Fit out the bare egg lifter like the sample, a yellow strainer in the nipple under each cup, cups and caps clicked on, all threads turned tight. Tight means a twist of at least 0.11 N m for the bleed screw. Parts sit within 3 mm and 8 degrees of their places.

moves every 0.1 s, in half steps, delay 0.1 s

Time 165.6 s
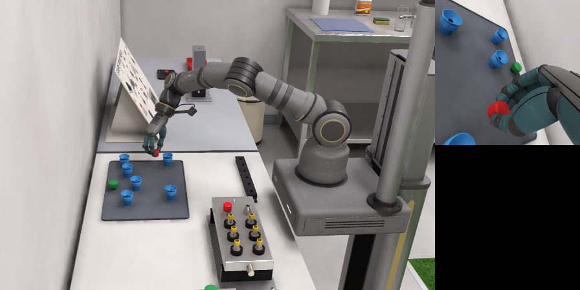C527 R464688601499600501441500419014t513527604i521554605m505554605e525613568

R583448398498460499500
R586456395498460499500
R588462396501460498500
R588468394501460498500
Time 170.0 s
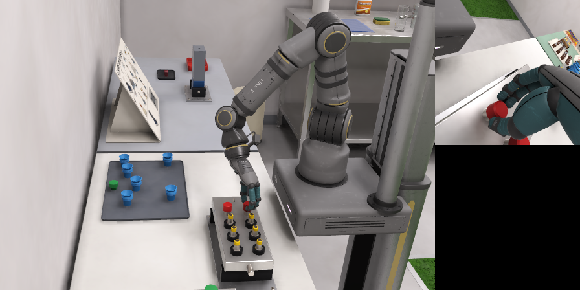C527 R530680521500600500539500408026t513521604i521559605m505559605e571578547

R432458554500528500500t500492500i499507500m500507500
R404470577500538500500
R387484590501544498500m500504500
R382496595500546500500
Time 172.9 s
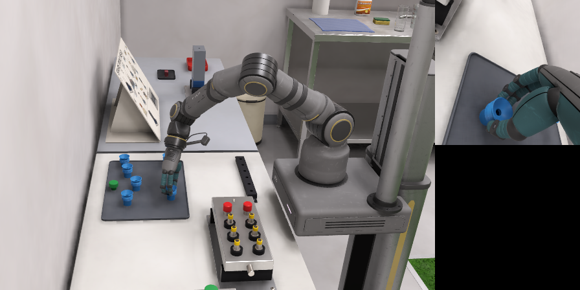C527 R479698561500600500466500406029t513517605i520558606m505560605e532604546

Rt501512498i499497499m500495499
Rt501509498m500496499
R501488498500498500500t501509498i500496499m500495498
R504466495500496500500i500495499
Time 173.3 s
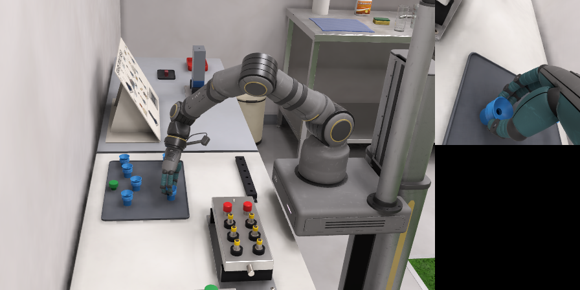C527 R479698561500600500466500406027t513520604i520559605m505559605e532604546

R510436482500490500500t500509498e530468484
R520410462500484500500
R533400437500478500500
R545404418500474500500
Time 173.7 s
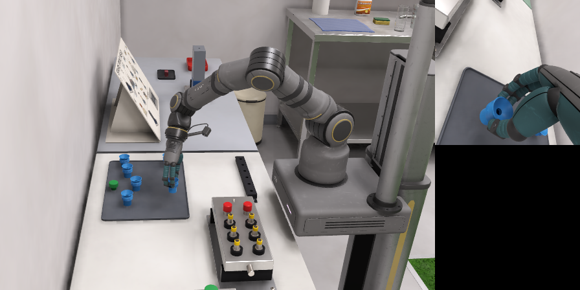C527 R480688558500600500472500404027t513519604i520558605m506559605e536600544

R554416404501474498500t501511498i499495499m500495499
R559430395501472498500t501513497i499494499m500494498
R561442389501472498500
R562452383500472500500
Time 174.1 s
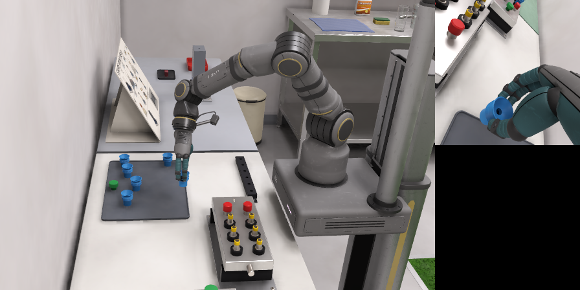C527 R489674542500600500486500401026t513520604i520558605m506559605e549589541

R565460382498472499500m499493498
R565468380498472499500
R566474378499472497500
R566480378501474498500
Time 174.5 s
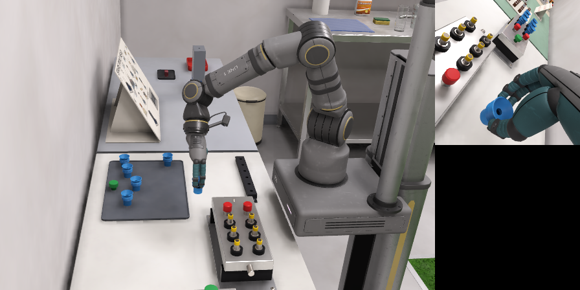C527 R500668522499600500502500400026t513520604i520558605m505559605e562582541

R567486376500474500500
R569492377498474499500
R569500377498472499500e523502474
R566508378498472499500e518510464
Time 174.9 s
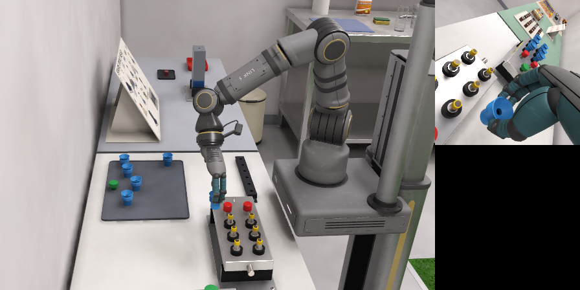C527 R511666502500600500517500402026t513520604i520558605m505559605e569580541

R561514389500476500500
R551520407498480499500
R535518438
R519512466498494499500
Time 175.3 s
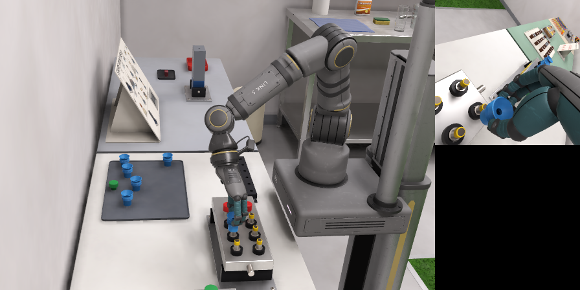C527 R520668484500600500531500405026t513520604i520558605m505559605e572582535

hold
hold
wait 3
R497498503
hold
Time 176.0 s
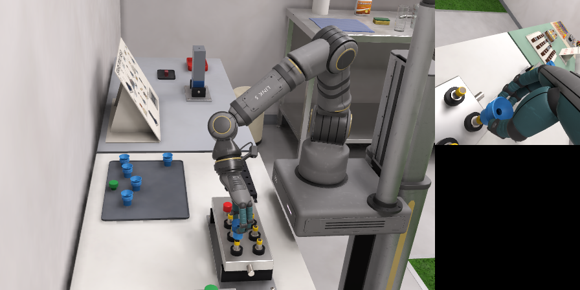C527 R522669481500600500532500405026t513520604i520558605m505559605e572583533

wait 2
R499504502
R499510502
R499514502
R497514501
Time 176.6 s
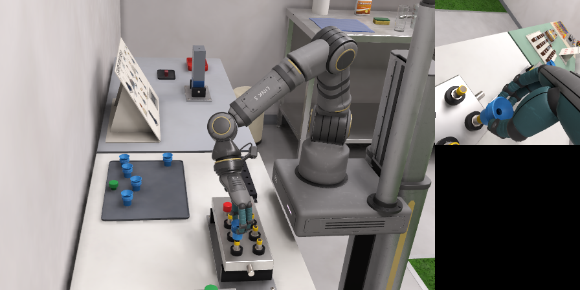C527 R522670481500600500532500405026t513520604i520558605m505559605e572583533

R497516501
R499516502
R499512502
hold
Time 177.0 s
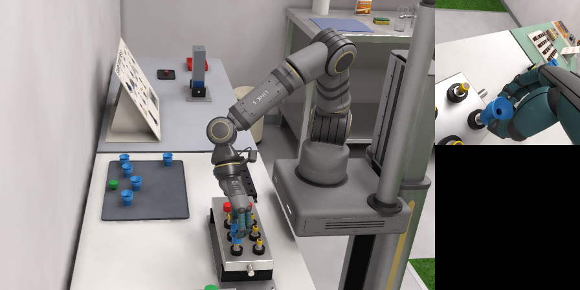C527 R522673481500600500532500405026t513520604i520558605m505559605e571584532

hold
R499500502
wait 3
R499506502
R499514502t500510498i499495499m501495499
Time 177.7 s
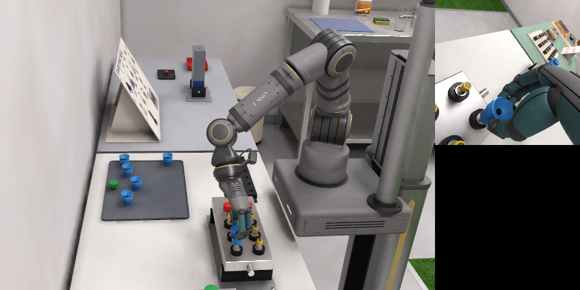C527 R522673481500600500532500405026t513520604i520558605m505559605e571584531

R497520501t500503500i500498500m500498500
R497520501t500499500i500501500m500501500
Rt500499500i500502500
Rt500499500i500502500m500502500
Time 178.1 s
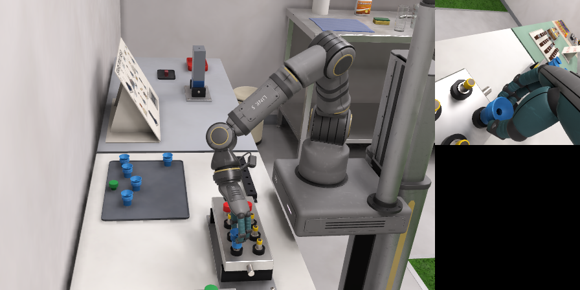C527 R522676481500600500532500405029t513518605i520559606m505560605e570585530

R499498502t500498500i500503500m500503500
R499492504t500496500i500505500m500505500
R494476506500502500500m500504500
R484462516500506500500t500498500i500502500m500501500
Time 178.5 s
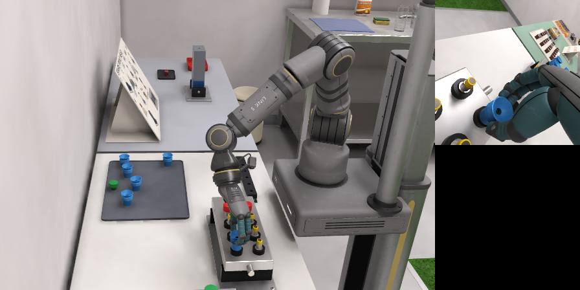C527 R522676481500600500532500405035t512516605i520563606m505564605e570585530

R460454540500512500500t500497500i500503500m500502500
R433456565500520500500
R412466585500526500500
R403476595500530500500
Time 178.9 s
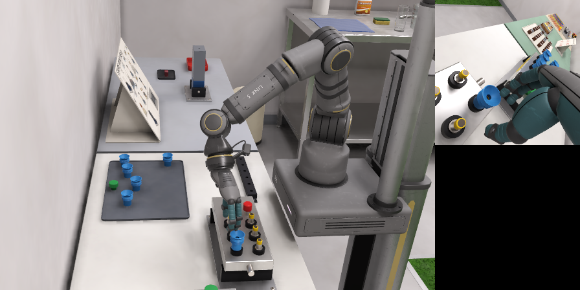C527 R515670488500600500525500403041t512513605i520566606m505566605e570583533

R401488599500530500500
R401492599500530500500
R399498598500530500500
R399502598500530500500e442530490
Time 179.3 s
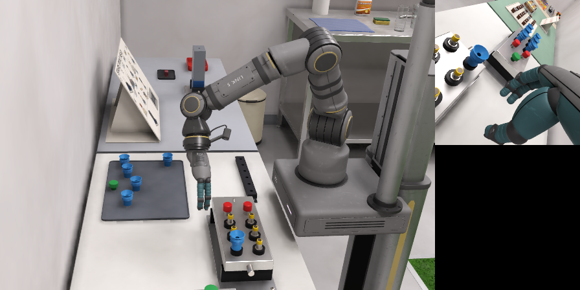C527 R499667503500600500508500400042t512512605i520567605m505566605e564584535

R399508598500530500500
R401512599500530500500
R402516597500530500500
R402520597500530500500
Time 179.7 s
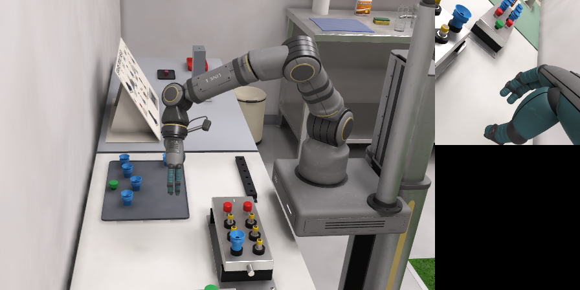C527 R483669519501600500491500400042t512512605i520567605m505566605e554590534

R403524595501530503500
R403532595501530503500
R405540594501530503500
R408548590500530500500
